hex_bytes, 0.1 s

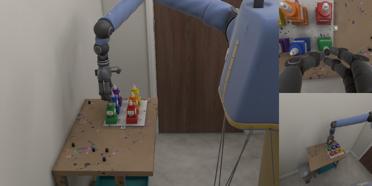R -213 795 1499, 3 99 -10, -17 -9 -98, 1, tips 0 -12 176, 15 19 178, -15 6 176. Base. Camera 946, -3 46 89, 100 6 0

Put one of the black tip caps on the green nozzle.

80A8157C68017E87FEF228007E98018008188028008167FF800800800
